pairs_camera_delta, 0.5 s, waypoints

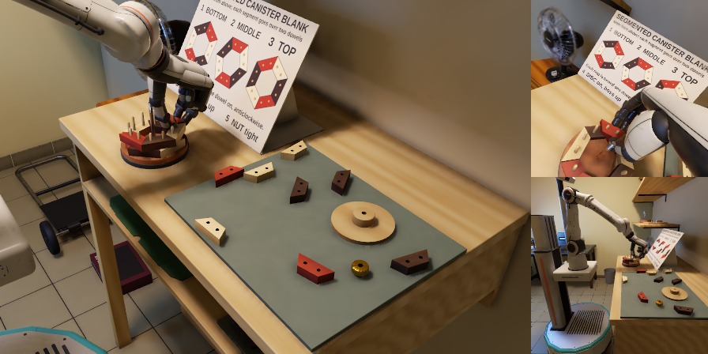R -200 -129 1215, -14 74 66, 64 -44 63, 21, tips 21 46 176, 34 88 177, 9 88 177, -15 61 79, -31 60 73. Base. Camera 661, 2 -82 -57

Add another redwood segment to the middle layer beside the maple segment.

position x=+0 y=+3 z=+2 rotation rx=+0.0 ry=+0.1 rz=+0.0 grip=-15 thumb thumb_x=+0 thumb_y=+3 thumb_z=-1 index index_x=+0 index_y=-2 index_z=-1 middle middle_x=+0 middle_y=-2 middle_z=-1 ring ring_x=+0 ring_y=+1 ring_z=+0 little little_x=+1 little_y=+0 little_z=+0 | base forward=+0 left=+0 turn_left=+0.0
